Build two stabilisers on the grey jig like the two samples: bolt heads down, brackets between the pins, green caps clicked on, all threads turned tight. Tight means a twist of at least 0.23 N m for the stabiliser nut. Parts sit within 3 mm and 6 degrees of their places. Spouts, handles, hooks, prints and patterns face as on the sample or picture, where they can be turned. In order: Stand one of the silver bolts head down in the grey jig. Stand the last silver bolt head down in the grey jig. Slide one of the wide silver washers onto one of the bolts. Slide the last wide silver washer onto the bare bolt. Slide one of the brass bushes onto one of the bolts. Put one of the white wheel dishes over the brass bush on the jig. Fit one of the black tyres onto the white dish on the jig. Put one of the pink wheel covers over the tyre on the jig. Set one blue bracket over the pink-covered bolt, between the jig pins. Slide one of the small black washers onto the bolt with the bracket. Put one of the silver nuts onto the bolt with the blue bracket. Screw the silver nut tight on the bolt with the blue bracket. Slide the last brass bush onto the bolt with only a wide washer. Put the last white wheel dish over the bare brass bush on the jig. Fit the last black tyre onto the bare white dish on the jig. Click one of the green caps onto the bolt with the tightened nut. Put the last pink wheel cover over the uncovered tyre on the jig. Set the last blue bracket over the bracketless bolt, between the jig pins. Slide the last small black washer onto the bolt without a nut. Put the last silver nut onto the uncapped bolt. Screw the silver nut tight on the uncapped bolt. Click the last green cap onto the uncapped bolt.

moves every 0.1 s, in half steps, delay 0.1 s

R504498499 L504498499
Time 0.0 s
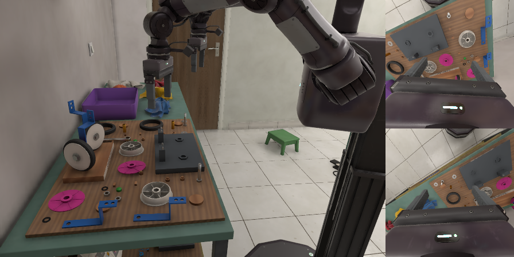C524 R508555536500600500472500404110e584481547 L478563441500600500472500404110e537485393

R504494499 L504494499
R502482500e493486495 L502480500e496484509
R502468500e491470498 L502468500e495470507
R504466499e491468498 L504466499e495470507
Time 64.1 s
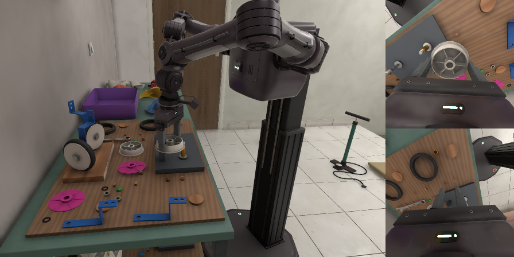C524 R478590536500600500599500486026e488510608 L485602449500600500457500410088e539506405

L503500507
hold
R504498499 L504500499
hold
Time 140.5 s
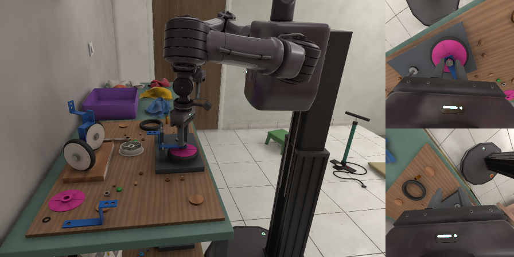C524 R502590544500600500590500456041e543509603 L495610465500600500471500404026e500515397

hold
hold
hold
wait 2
L504498497500528500500
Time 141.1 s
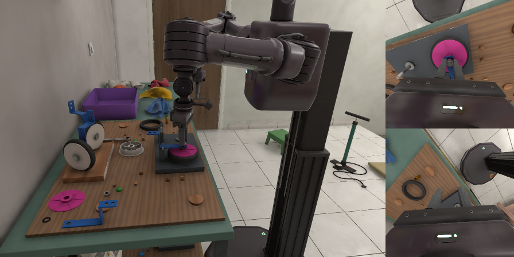C524 R502590544500600500590500456041e543509603 L495610465500600500477500403015e500516397

L504498497500558500500e501486506
L504498497500578500500
L504498497500592500500e501480508
L502500498500600500500
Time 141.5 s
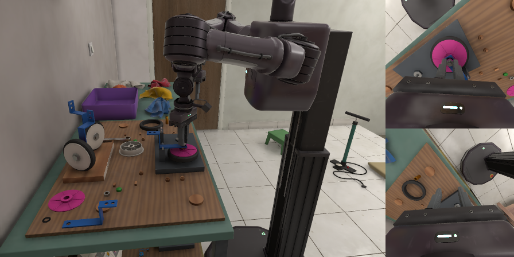C524 R502590544500600500590500456041e543509603 L495610465499600500435500424015e500512397

L502500498500600498500
L502498498498600500500e502476510
L502500498500600500500
L501500496500600500500
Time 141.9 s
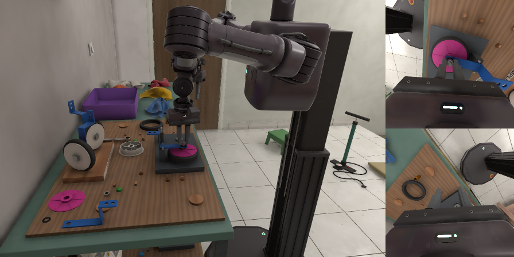C524 R502590544500600500590500456041e543509603 L495610466500600500400500491015e501508399

L501500496500600500500e503476514
L501500496498600502500
L501500496498600502500
L501500496498600500500
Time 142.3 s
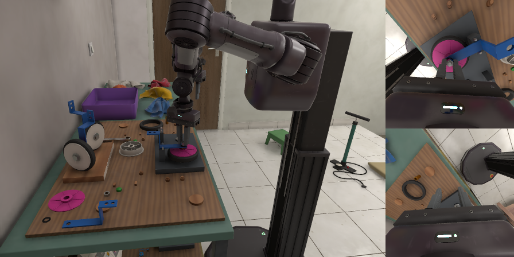C524 R503590544500600500590500456041e543509603 L495610466500600501422500562015e501503401

L501500496500600500500e505476517
L501498496500600502500
L501498496500600502500
L500498498498600502500e504476522
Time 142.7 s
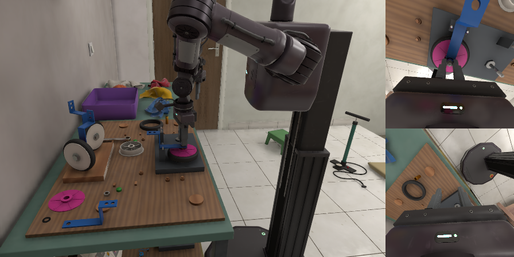C524 R502590544500600500590500456041e543509603 L495610465501600501487499599015e503498404

L500498498498600502500
L500498498500600502500
L500498498500600502500e508474521
L500498498500600502500
